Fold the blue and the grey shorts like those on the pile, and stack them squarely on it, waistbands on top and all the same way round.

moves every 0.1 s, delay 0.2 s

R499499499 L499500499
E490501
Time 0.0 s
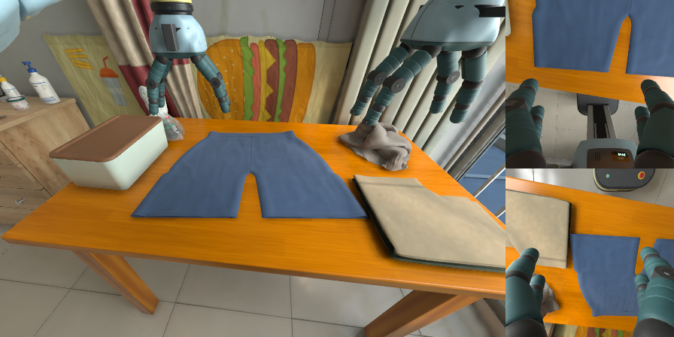C538 R558526320500600500400500494112t519434631i519566631m481566631r481434631e594502260 L470531342500600500600500506112t519566631i519434631m481434631r481566631e444506277 E496538

E466503
E432507
E399510
E377512
E372512
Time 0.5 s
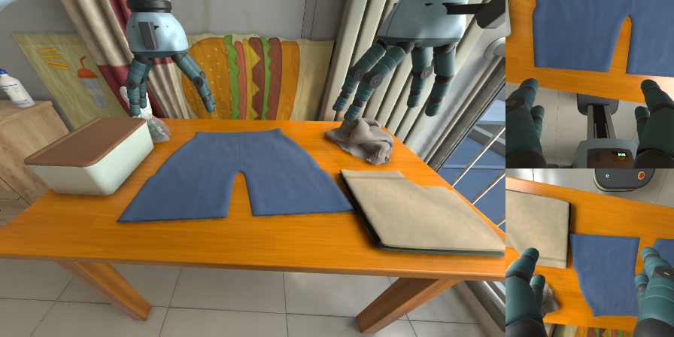C539 R548526326500600500401500484112t519434631i519566631m481566631r481434631e590502270 L459531339500600500599500516112t519566631i519434631m481434631r481566631e440506271 E490538

E386511
E416508
hold
hold
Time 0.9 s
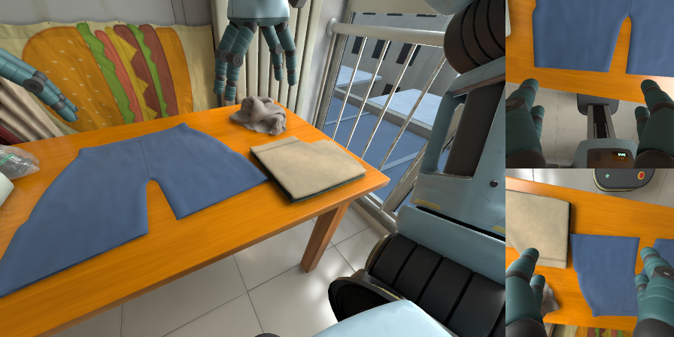C541 R496525337500600500421500438112t519434631i519566631m481566631r481434631e559501309 L411530306500600500579500562112t519566631i519434631m481434631r481566631e427505237 E462541

hold
hold
hold
hold
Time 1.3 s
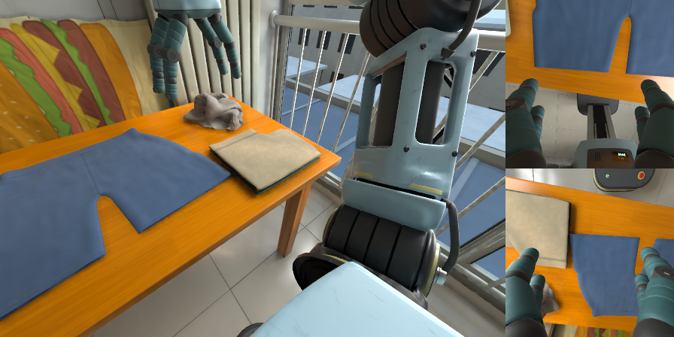C542 R478525335500600500433500426112t519434631i519566631m481566631r481434631e546500318 L400530290500600500567500574112t519566631i519434631m481434631r481566631e427504225 E452542

hold
R501498499 L501498498
R501494499e499494500 L501493498e500494501
R500486498e499486500 L501485498e500486501
R500476498e499477500 L500476498e500479501
R500468498e497472500 L500469498e500476505
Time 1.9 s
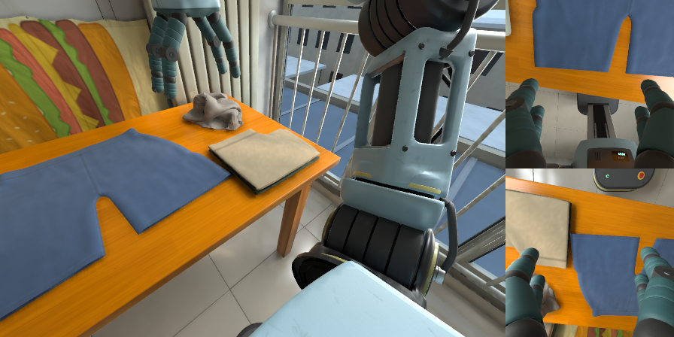C542 R478524336500600500433500426112t519434631i519566631m481566631r481434631e545501318 L400529290500600500567500574112t519566631i519434631m481434631r481566631e427505225 E452542

R500465499e496470500 L500465498e500476506
R500466499e497470500 L500467499e500474505
R500467499e498470500 L501468499e500473504
R501469498e499470500 L500470499e500472502
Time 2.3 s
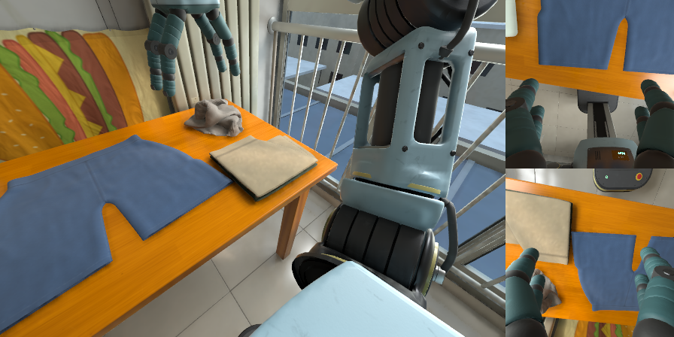C542 R478523335500600500433500426112t519434631i519566631m481566631r481434631e545501318 L400528290500600500567500574112t519566631i519434631m481434631r481566631e427506226 E452542

R501470498e499470500 L500470498e500472501
R501471498e499471500 L500471498e499472501
R500471499e499471500 L501471498e499472501
R500471499e499471501 L501471498e499472501
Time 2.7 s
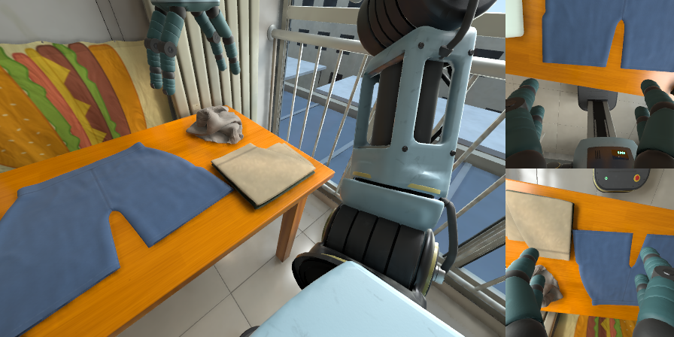C542 R478523335500600500433500426112t519434631i519566631m481566631r481434631e545501317 L400528290500600500567500574112t519566631i519434631m481434631r481566631e428506226 E452542

R500474499e500472501 L500475498e499470498
R500481498e501476502 L500481498e498472496
hold
hold
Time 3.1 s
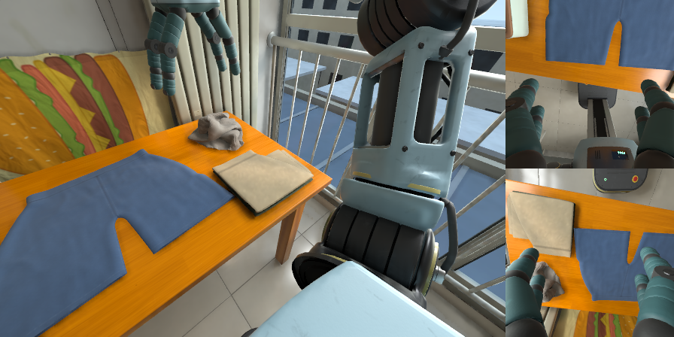C542 R478523335500600500433500426112t519434631i519566631m481566631r481434631e545501317 L400528290500600500567500574112t519566631i519434631m481434631r481566631e427506226 E452542

hold
hold
hold
hold
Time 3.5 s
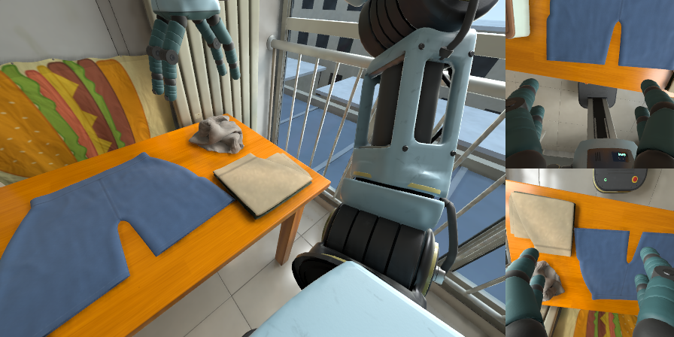C542 R478525335500600500433500426112t519434631i519566631m481566631r481434631e546500318 L400530290500600500567500574112t519566631i519434631m481434631r481566631e427504225 E452542

B501501499
B505507496
B512516490
B520525483
B528534477
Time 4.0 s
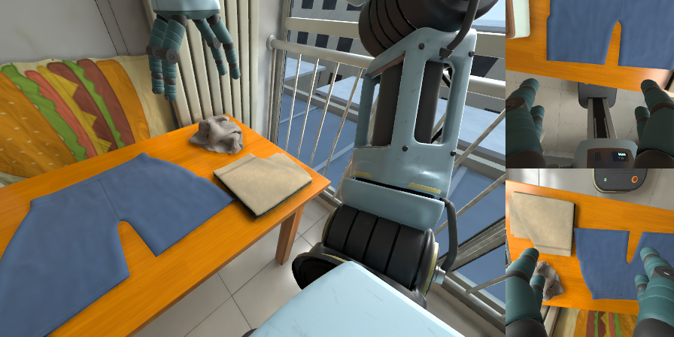C542 R478525335500600500433500426112t519434631i519566631m481566631r481434631e545500318 L400529290500600500567500574112t519566631i519434631m481434631r481566631e426504225 E452542

B534541472
R499499499 B538547468
B541551465
B544553464
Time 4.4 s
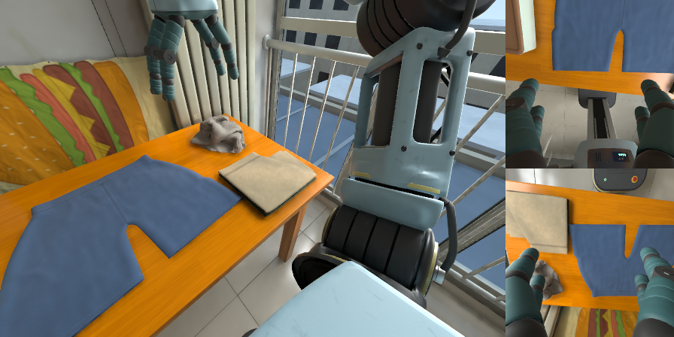C542 R477525335500600500433500426112t519434631i519566631m481566631r481434631e544500318 L399530290500600500567500574112t519566631i519434631m481434631r481566631e426504225 E452542

B545554463
B544553464
B541550466
B537545469
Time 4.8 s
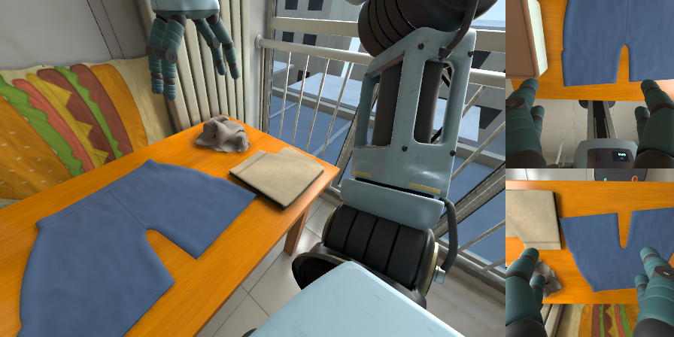C542 R478525335500600500433500426112t519434631i519566631m481566631r481434631e545500318 L399530290500600500567500574112t519566631i519434631m481434631r481566631e427504225 E452542

B532540473
B526533478
B519524484
B511514490
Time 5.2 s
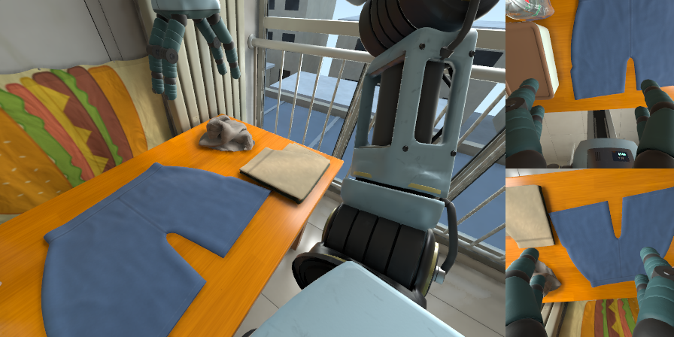C542 R478525335500600500433500426112t519434631i519566631m481566631r481434631e547500318 L400530290500600500567500574112t519566631i519434631m481434631r481566631e428504225 E452542

hold
hold
hold
hold
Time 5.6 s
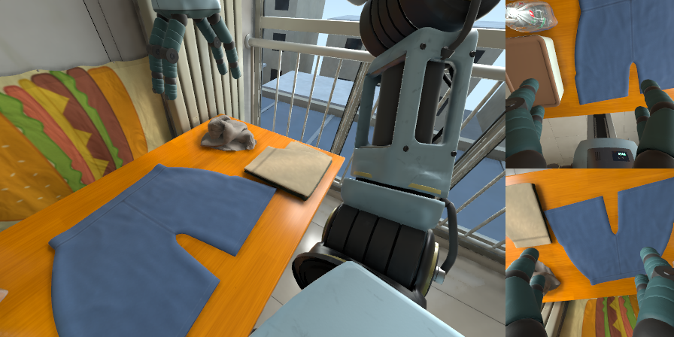C542 R478525335500600500433500426112t519434631i519566631m481566631r481434631e547500318 L400530290500600500567500574112t519566631i519434631m481434631r481566631e428504225 E452542

hold
hold
hold
hold
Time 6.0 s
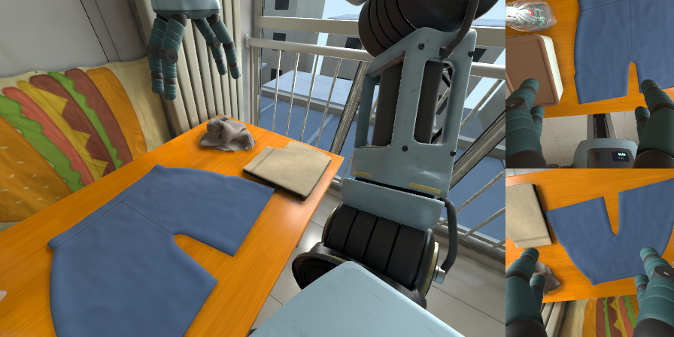C542 R478525335500600500433500426112t519434631i519566631m481566631r481434631e545500318 L400530290500600500567500574112t519566631i519434631m481434631r481566631e427504225 E452542

hold
hold
hold
E504501
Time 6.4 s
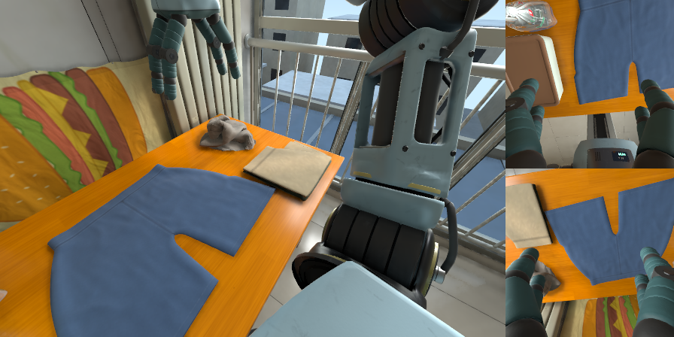C542 R478525335500600500433500426112t519434631i519566631m481566631r481434631e545500318 L400530290500600500567500574112t519566631i519434631m481434631r481566631e427504225 E452542

E522506
E553515
E588524
E617532
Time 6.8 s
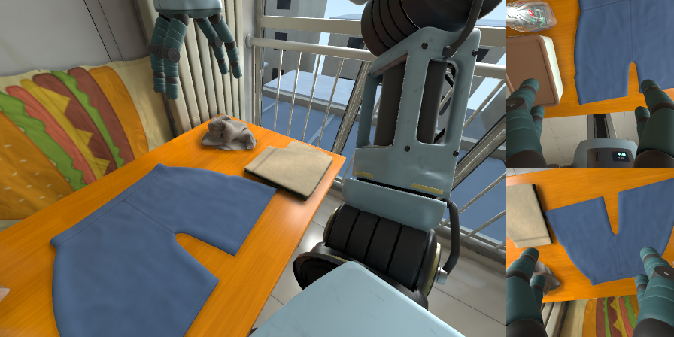C542 R480525336500600500432500427112t519434631i519566631m481566631r481434631e547500317 L401530292500600500568500573112t519566631i519434631m481434631r481566631e427504226 E453542

E632536
E630535
E611530
E577521
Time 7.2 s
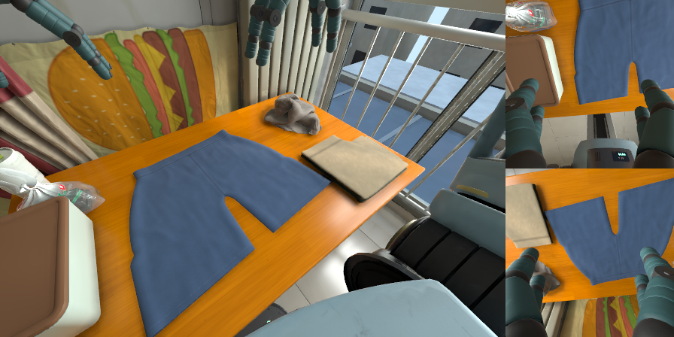C549 R524522336500600500408500460112t519434631i519566631m481566631r481434631e578498292 L434527328500600500592500540112t519566631i519434631m481434631r481566631e432502257 E477549

hold
hold
hold
hold
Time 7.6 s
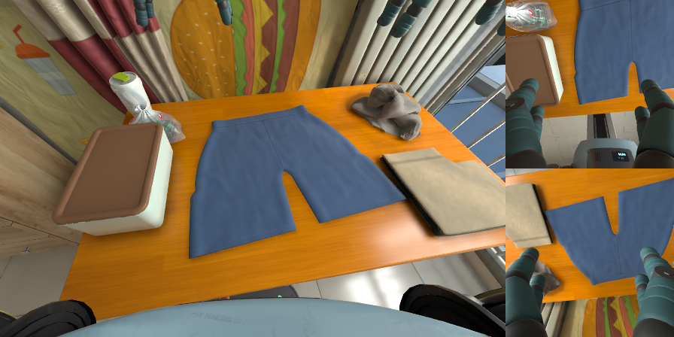C555 R562521321500600500400500498112t519434631i519566631m481566631r481434631e595496260 L475525347500600500600500502112t519566631i519434631m481434631r481566631e446500282 E499555

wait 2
R497501498500501500500t500501500i500499500m500499500r500501500 L499501499t500499500i500501500m500501500r500499500
R487511495499505501500t500503501i500496501m500496501r500504501e505505504 L497507504502499500500t500497501i500504502m500504502r500496502
R476522492499509502500t500508503i500488504m500488504r500512504e510510508 L496514509503499500500t500492503i500512504m500512504r500488504e491503504
R467531489498513503500t500503501i500495502m500495502r500505502e513515512 L494519514505498501500t500497501i500505502m500505502r500495502e487505507
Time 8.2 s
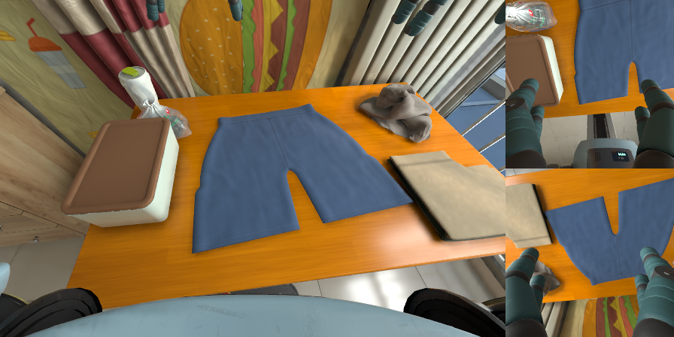C555 R563520320500600500400500500112t519434631i519566631m481566631r481434631e596496258 L477525348500600500600500500112t519566631i519434631m481434631r481566631e447500284 E500555

R462535488498514504500t500509502i500485503m500485503r500515503e513517514 L494522516505498501500t500491502i500515503m500515503r500485503e485507509
R461536487498515504500t500500498i500502497m500502497r500498497e512517516 L494524517506498501500t500500498i500498497m500498497r500502497e485508509
R461537486498516504500r500497497e510518518 L495524517506498500500t500500498r500503497e485508509
R461537486498516505500t500499498i500504497m500504497r500496497e508518519 L495524517506498500500t500501498i500495497m500495497r500505497e486510509
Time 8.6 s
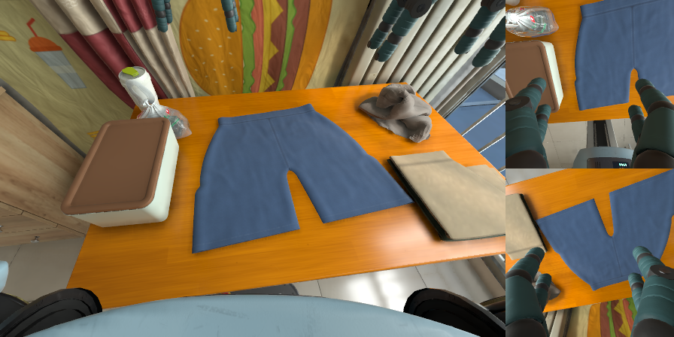C555 R555528318498600498401498512100t519441633i519557634m481557634r481443634e599500260 L476530352499600503600501501100t519559633i519443634m481443634r481557634e444501285 E500555

R460537486498516505500t500502499i500499499m500499499r500501499e504515517 L495525516506497500500t500497499i500501498m500501498r500499498e486510510
R460537486498516505500t500504500i500496500m500496500r500503500 L495526517506497501500t500496499i500503499m500503499r500497499
R459536486498516505500t500504500i500496500m500496500r500504500 L495527517506497501500t500496500i500504500m500504500r500496500
R460536485497517505500t500504500i500496500m500496500r500504500e495505514 L495527517506498501500
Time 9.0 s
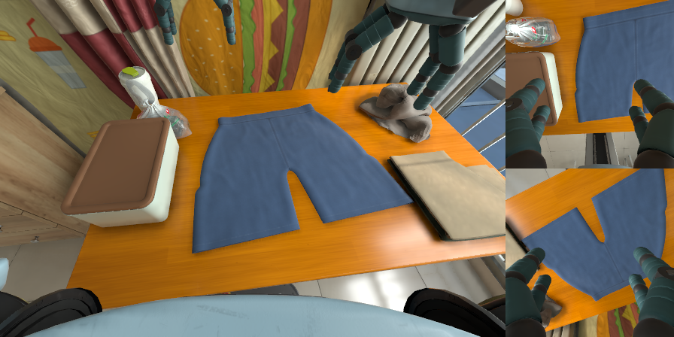C555 R543540314493600497404494528099t519442631i519558631m481557631r481443632e601505265 L475538357499600509600501504100t519558631i519442631m481442631r481558631e439503287 E500555

R460536485497517505500t500504500i500496500m500496500e494505516 L495528517506498500500t500493501i500511501m500511501r500489501e490512509
R460536485497517505500t500504500i500496500m500496500r500504500 L496529517506498500500t500495500i500505500m500505500r500496500e490512509
R460537486498517505500t500504500i500496500m500496500 L496529517507498500500t500496500i500504500m500504500r500496500e491512509
R459536485498517505500t500504500i500496500m500496500r500504500 L496530517507498501500i500500499m500500499r500500499e494511508
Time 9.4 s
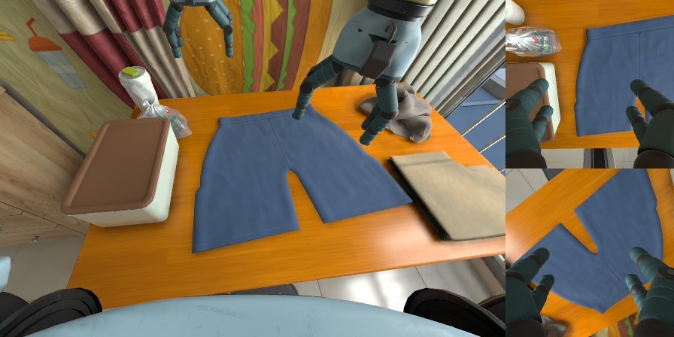C555 R531551310488599496411491545090t519447631i519553631m481553631r481447632e600506269 L474547363497599515600502507090t519553631i519447631m481447631r481553632e437506290 E500555

R459536485498517505500t500504500i500496500m500496500r500504500 L496530516507497501500t500494500i500510500m500510500r500490500e494512508
R459535484497517505500t500504500i500496500m500496500 L496531516507497501500t500496500i500504500m500504500r500497500
R459536485496517505500t500504500i500496500m500496500r500504500 L497532517506497501500t500496500i500505500m500505500r500496500
R459535485496516505500t500504500i500496500m500496500r500504500 L497533517506498500500t500496500i500507500m500507500r500493500
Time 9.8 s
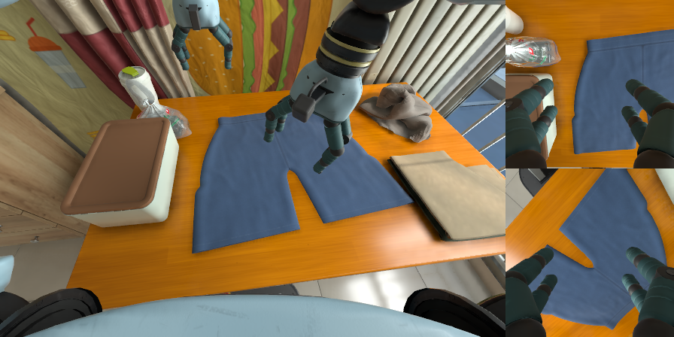C555 R518563305483599497421489560081t519452631i519549631m481549631r481451632e596505273 L473556369496598521600502509079t519548631i519452631m481452631r481548631e434509292 E500555

R460535484495516505500t500504500i500496500m500496500 L497534517506498500500t500490499i500516499m500516499r500484499e495518511
R460535483495516506500t500504500i500496500m500496500r500504500 L497534517507498500500t500497500i500505500m500505500r500495500e494519511
R460535482494516506500t500504500i500496500m500496500r500504500 L497535517507498500500t500489499i500515498m500515498r500485498
R460535482494516506500t500503500i500496500m500496500r500504500e463496514 L498536517507498500500t500501500i500495500m500495500r500504500
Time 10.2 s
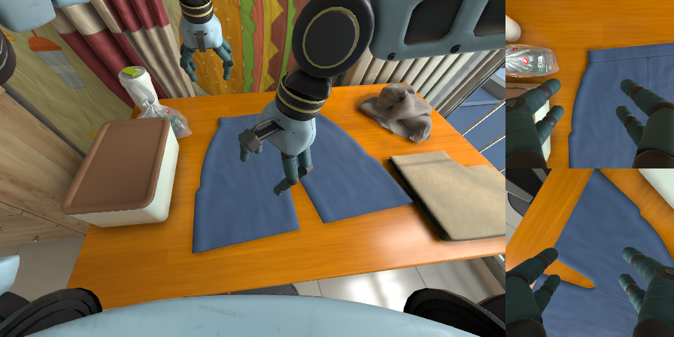C555 R506574301478598496434488574072t519457631i519544631m481544631r481455631e588504278 L472566375495596527599502512063t519541631i519462631m481462631r481539631e433513295 E500555

R460534482494516505500t500504500i500496500m500496500r500504500 L499537517507499501500t500499500i500496500m500496500r500503500
R460534481495516505500i500496500m500496500r500504500 L499538517507499501500t500502500
R460534480495516505500t500504500i500495500m500495500r500504500 L499539517507498501500t500498500i500499500m500499500r500501500e503524511
R461534480494516506500r500504500 L499539517508498500500i500501500m500501500r500499500e502525511
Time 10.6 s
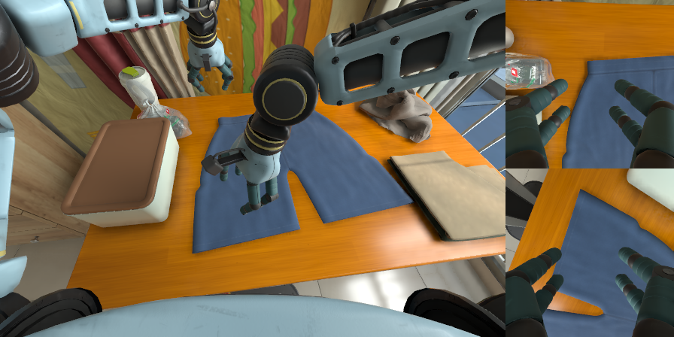C555 R493585296472596494448490585063t519461631i519540631m481540631r481459631e577502282 L471578380494594534599502515055t519537631i519465631m481465631r481535631e433519298 E500555

R461533479494516506500t500504500i500495500m500495500r500505500 L500541517508498500500t500499500i500501500m500501500r500499500e502528511
R461533479494516506500r500505500 L500542517508498500500t500494500i500510499m500510499r500490499e505528511
R461533478494517505500t500505499i500493499m500493499r500507499 L501543517507498500500t500496500i500505500m500505500r500495500e507530510
R460533478494517506500t500513497i500481496m500481496r500518496 L501544517507498500500t500496500i500505500m500505500r500495500e508534510
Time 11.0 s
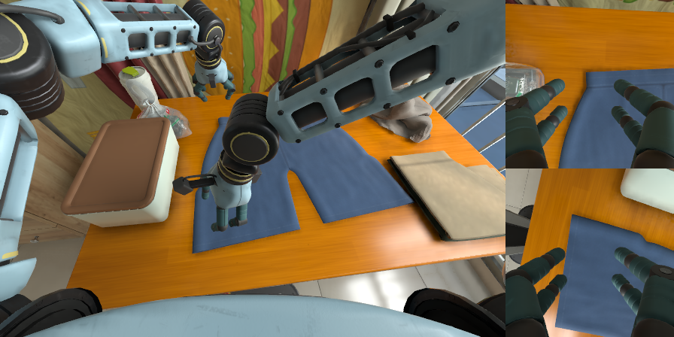C555 R481595290467594493464494593054t519465631i519535631m481535631r481463631e563501285 L471590386492591540599501517055t519535631i519464631m481464631r481536631e433526301 E500555

R462531479494516506500t500503499i500495499m500495499r500505499e447506494 L501542516507498501500t500489498i500515497m500515497r500485497e508536509
R473523484496512504500t500498501i500503501m500503501r500498501e462507496 L501531511t500499500i500500501m500500501r500501500
R485513491498507503500e479506498 L501518506i500497501m500497501
Ri500505501m500505501r500496501 L501507501502500500500t500505501i500493501m500493501r500507501
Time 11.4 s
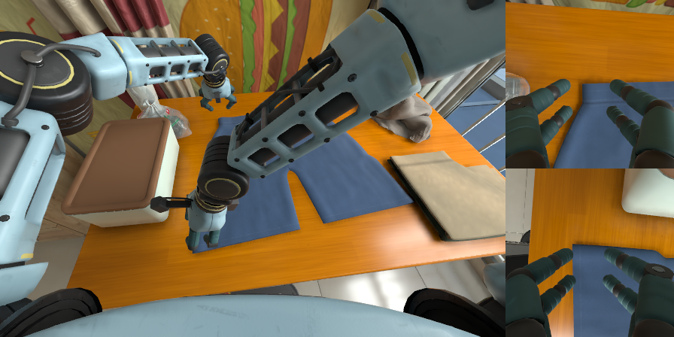C555 R468605283461592494481499598032t519475629i519523630m481523630r481476630e546502284 L471604392491588546598500519040t519528631i519473630m481473630r481527631e436536304 E500555

R499501498
hold
L500499499
hold
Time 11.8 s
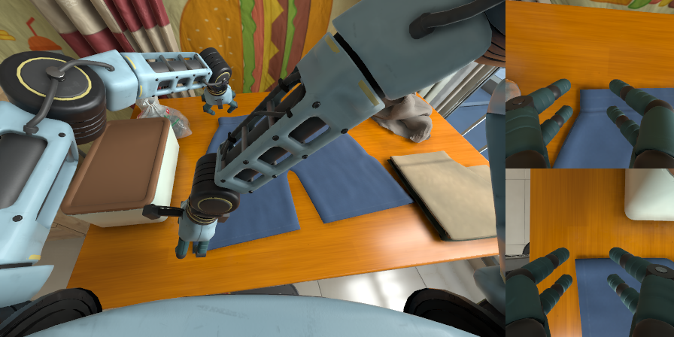C555 R464608281458591494487500599045t519469631i519530631m481530631r481470631e540503283 L471608394490587549598500519044t519530631i519470631m481470631r481530631e436540305 E500555

hold
L501498498
R501499499
hold
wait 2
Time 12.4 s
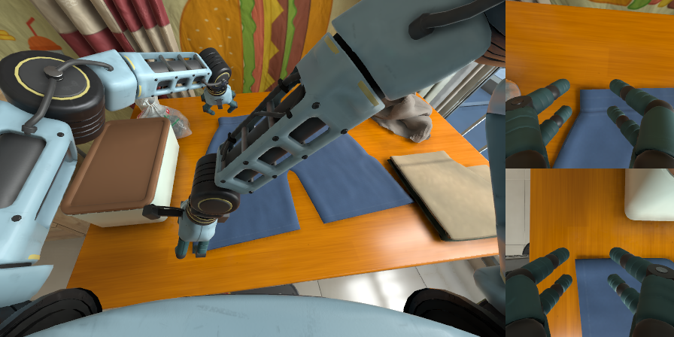C555 R464608281458591494487500599045t519469631i519530631m481530631r481470631e540503283 L471608394491587549598500519044t519530631i519470631m481470631r481530631e436539305 E500555

Re503504505
R500499498e508509512
Re514516520
Re519523527
R501500499500500500500e523531532
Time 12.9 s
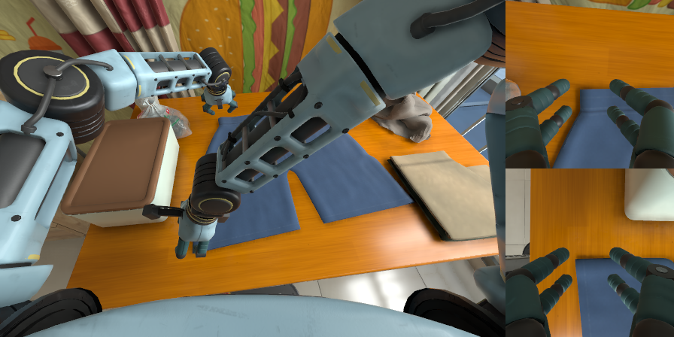C555 R464608281458591494487500599045t519469631i519530631m481530631r481470631e541503284 L471608394491587549598500519044t519530631i519470631m481470631r481530631e436539305 E500555

Re526539534
R500500500e528547535
Re528555534
Re527562531
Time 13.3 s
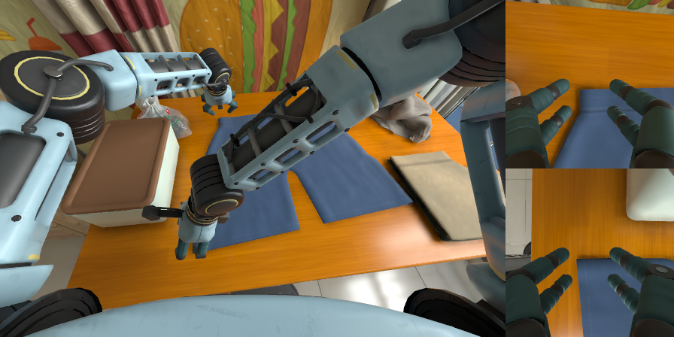C555 R464608281458591494487500599045t519469631i519530631m481530631r481470631e547511292 L471608394491587549598500519044t519530631i519470631m481470631r481530631e436539305 E500555

Re524567526
R500505500e518563519 L500504500
R499511499e510549512 L500510501
R498518498 L500517501
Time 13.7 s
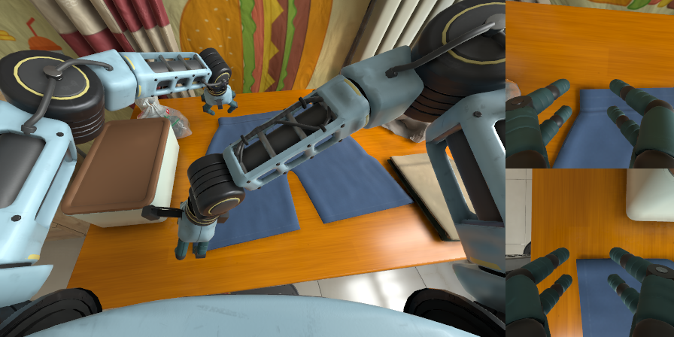C555 R464608281458591494487500599045t519469631i519530631m481530631r481470631e555529302 L471608394491587549598500519044t519530631i519470631m481470631r481530631e436539305 E500555

R497521498 L499520502
R497523498 L499522502
R497522498 L499522502
R499520498 L500519502
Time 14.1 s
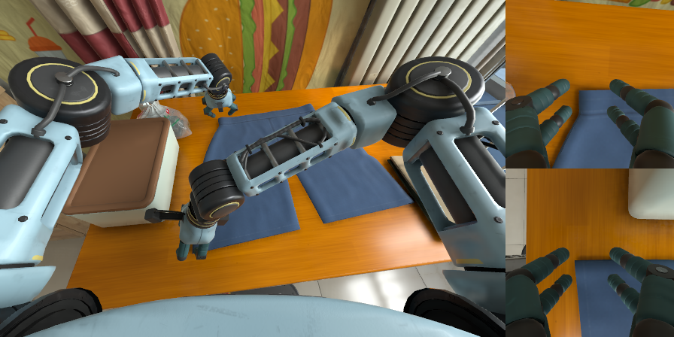C555 R464612281458591494487500599045t519469631i519530631m481530631r481470631e557542305 L471612394490587549598500519044t519530631i519470631m481470631r481530631e437542305 E500555

R500516498 L500515501
R500512498 L501511499
R500510498 L500509499
R500507499 L500507498
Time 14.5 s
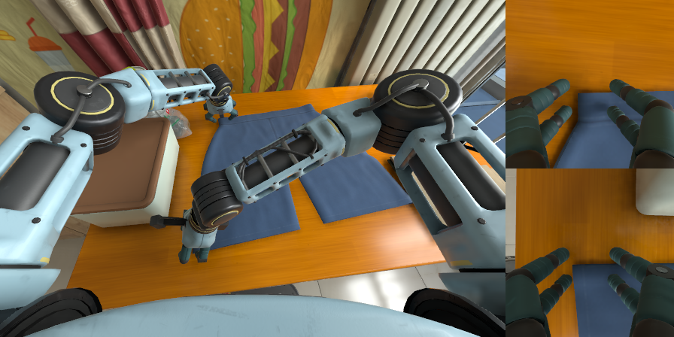C555 R463619281458591494487500599045t519469631i519530631m481530631r481470631e555545305 L471619395490587549598500519044t519530631i519470631m481470631r481530631e439547306 E500555

hold
hold
hold
R501502499t500502500i500498500m500498500r500502500 L500502499t500498500i500502500m500502500r500499501
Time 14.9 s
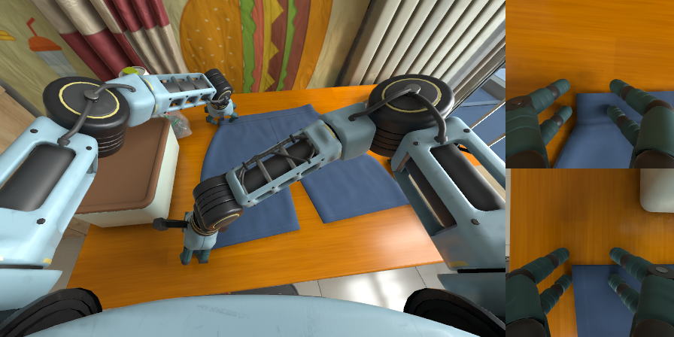C555 R463621280458591494487500599045t519469631i519530631m481530631r481470631e555547305 L471621396491587549598500519044t519530631i519470631m481470631r481530631e439548306 E500555

Rt500504499i500494499m500494499r500506499 Lt500496499i500506499m500506499r500495499
Rt500512497i500482496m500483496r500518496 Lt500489497i500517496m500517496r500483496
Rt500519494i500471490m500470490r500530490 Lt500481494i500529490m500529490r500471490
R500502500t500519494i500472489m500470489r500529489 Lt500482495i500527490m500527490r500471490
